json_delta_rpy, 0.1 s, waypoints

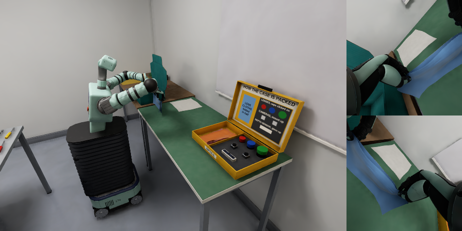R 540 -11 942, 1 0 -100, 100 3 1, 0, tips 13 37 102, 18 48 105, 4 47 104. L 550 156 942, 1 0 -100, -100 -2 -1, 1, tips 13 -34 103, 18 -47 105, 4 -48 104. Base. Camera 72 -1420 1556, 34 82 -46, 92 -40 -4

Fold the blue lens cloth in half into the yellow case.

{"right": {"position": {"x": 2.8, "y": -5.3, "z": -1.8}, "rotation": {"roll": 0.2, "pitch": 0.6, "yaw": -0.4}, "thumb": {"thumb_x": 0.8, "thumb_y": 10.1, "thumb_z": -4.1}, "index": {"index_x": -1.0, "index_y": -9.6, "index_z": -3.9}, "middle": {"middle_x": 0.1, "middle_y": -2.6, "middle_z": -1.1}}, "left": {"position": {"x": 2.7, "y": -5.3, "z": -0.9}, "rotation": {"roll": 0.1, "pitch": 0.3, "yaw": 0.0}, "grip": 0.00, "thumb": {"thumb_x": 0.0, "thumb_y": -5.3, "thumb_z": -2.1}, "index": {"index_x": -0.3, "index_y": 4.4, "index_z": -1.6}, "middle": {"middle_x": 0.1, "middle_y": 1.2, "middle_z": -0.3}}, "base": {"forward": 34.3, "left": -71.0, "turn_left": -3.7}}
